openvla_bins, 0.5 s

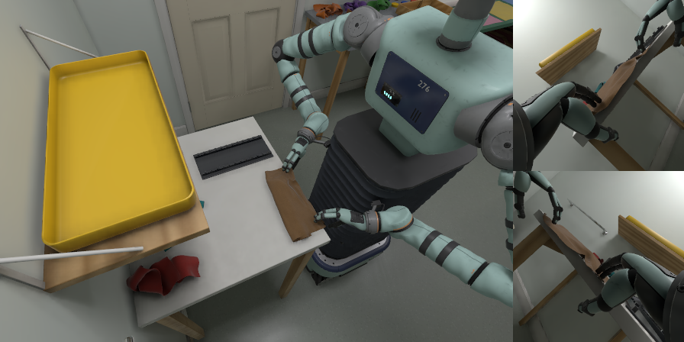R 118 -10 908, -39 87 31, -43 12 -89, 57, tips 13 3 105, 18 73 105, 4 73 105. L 209 156 788, -66 39 65, 75 46 48, 56, tips 13 -5 105, 18 -73 106, 3 -75 105. Base. Camera 709, 3 -59 -80

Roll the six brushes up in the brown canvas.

127 128 124 128 128 128 133 128 130 128 128 122 128 128 123 128 124 125 125 128 128 128 131 128 121 127 128 133 128 128 134 127 128 128 128
